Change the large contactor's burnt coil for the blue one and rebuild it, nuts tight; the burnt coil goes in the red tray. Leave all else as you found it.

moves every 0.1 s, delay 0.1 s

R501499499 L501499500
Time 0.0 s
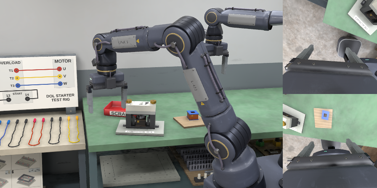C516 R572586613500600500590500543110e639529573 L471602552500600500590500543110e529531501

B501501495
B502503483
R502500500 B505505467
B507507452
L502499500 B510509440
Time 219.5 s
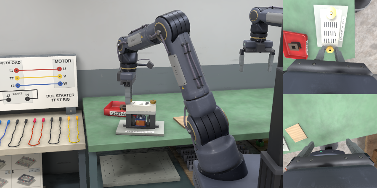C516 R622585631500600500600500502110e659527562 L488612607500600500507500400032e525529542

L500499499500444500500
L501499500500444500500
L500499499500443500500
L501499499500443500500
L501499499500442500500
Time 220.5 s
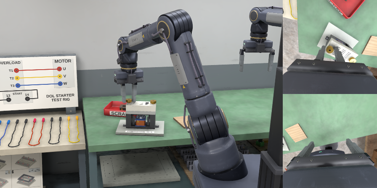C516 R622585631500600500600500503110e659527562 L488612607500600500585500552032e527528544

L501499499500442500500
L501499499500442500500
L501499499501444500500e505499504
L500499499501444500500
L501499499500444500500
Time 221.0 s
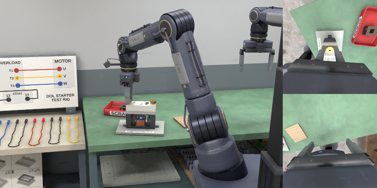C516 R622585631500600500600500503110e659527562 L488612607500600500509500600032e528528545

L500499499500443500500
L501499499500444500500
L501499499500444500500
L501499499500443500500
L501499499500444500500
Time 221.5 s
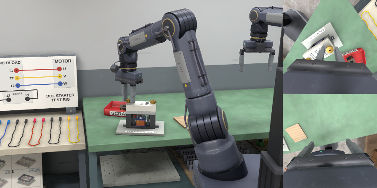C516 R622585631500600500600500503110e659527562 L488612607500600500414500550032e531528547

L501499499500444500500
L501499499500443500500
L501499499500446500468
L501499499501463500500
L500499499500480501500
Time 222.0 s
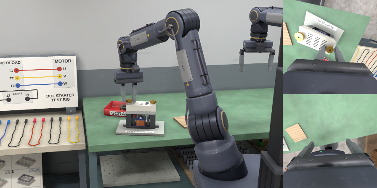C516 R622585631500600500600500503110e659527562 L488612607500600500408500462025e534527549

L501499499500492500500
hold
hold
hold
hold
L501499499500523500500
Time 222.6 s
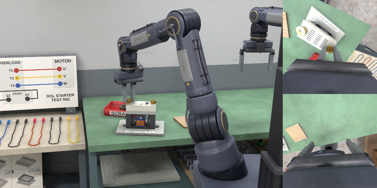C516 R622585631500600500600500503110e659527562 L488612607500600500411500455023e534527549

L501499499500546500500
L501499499500556500500
L501499499500556501500
L501499499500556501500
L500499499500557501500
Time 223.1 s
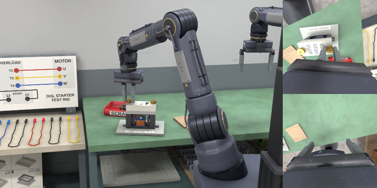C516 R622585631500600500600500503110e659527562 L488612607500600500407500537023e531528547

L500499499500556501500
L500499499500557501500
L500499499501558501500
L500499499501557501500
L500499499501557500500
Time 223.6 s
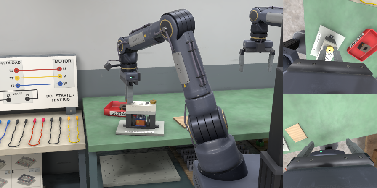C516 R622585631500600500600500502110e659527562 L488612607500600500493500600023e528528545

L500499499501557500500
L500499500501556500500
L500499500501558500500
L500499500501558500500
L500499500501557500500
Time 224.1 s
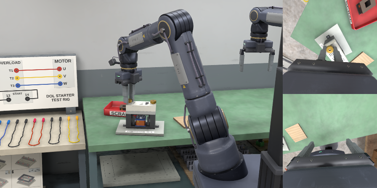C516 R622585631500600500600500503110e659527562 L488612607500600500582500558023e527529544

L500499500501557500500
L501499500501556500500
L501499500501557500500
L501499500500557500500
L501499500500558500500
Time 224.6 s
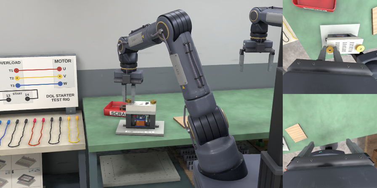C516 R622585631500600500600500503110e659527562 L488612607500600500595500469023e526529543

L501499500500556500500
L501499500500557500500
L501499500500557500500
L501499499500557500500
L501499499500557500500
